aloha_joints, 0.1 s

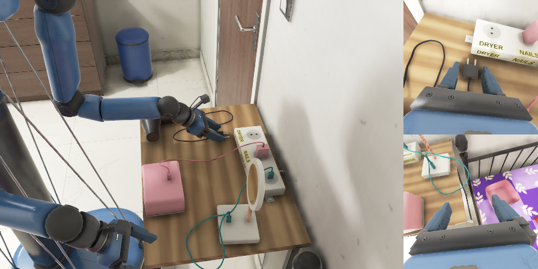R joints 10 -27 131 19 -60 151, 424 -212 97, 72 16 -68, 26 -97 5, 94. L joints 11 -14 108 -12 -45 -164, 500 330 25, 71 29 -64, 37 -93 0, 52. Torso joints 642. Base. Camera 635 -596 907, -15 71 -69, 98 21 0
[0.188, -0.249, 1.882, -0.215, -0.779, -2.864, 0.55, 0.173, -0.471, 2.289, 0.329, -1.051, 2.641, 1.00, 0.642, 0.000, 0.000, 0.000]

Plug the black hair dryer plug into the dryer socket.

[0.188, -0.248, 1.867, -0.218, -0.765, -2.860, 0.12, 0.173, -0.471, 2.289, 0.329, -1.051, 2.641, 1.00, 0.642, 0.000, 0.000, 0.000]
